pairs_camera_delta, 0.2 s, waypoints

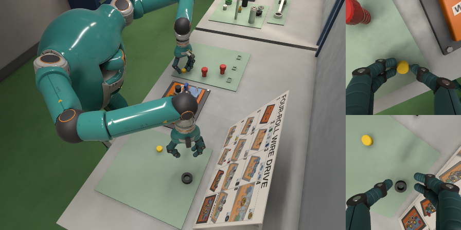R 45 127 809, 6 64 77, 98 -19 7, 40, tips 0 -29 145, 12 28 146, -12 28 146. L 54 -230 1205, 6 64 76, -86 42 -29, 27, tips 0 23 146, 12 -21 146, -12 -21 147. Base. Camera 786, -6 -65 -76

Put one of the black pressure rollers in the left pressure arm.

R: position x=-1 y=+44 z=-21 rotation rx=-0.2 ry=+2.7 rz=+3.4 grip=+1 thumb thumb_x=+0 thumb_y=+1 thumb_z=+0 index index_x=+0 index_y=+0 index_z=+0 middle middle_x=+0 middle_y=+0 middle_z=+0 | L: position x=+0 y=+1 z=+1 rotation rx=+0.0 ry=+0.0 rz=+0.0 grip=-1 thumb thumb_x=+0 thumb_y=-1 thumb_z=+0 index index_x=+0 index_y=+0 index_z=+0 middle middle_x=+0 middle_y=+0 middle_z=+0 | base forward=+0 left=+0 turn_left=+0.0
